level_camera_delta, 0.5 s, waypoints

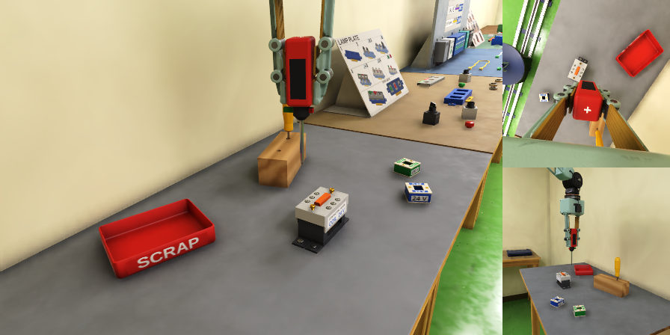R 76 133 609, 0 100 0, -94 0 35, 41. Base. Camera 393, -3 41 91, 100 6 0

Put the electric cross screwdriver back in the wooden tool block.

R473501680501500501489 B500500500
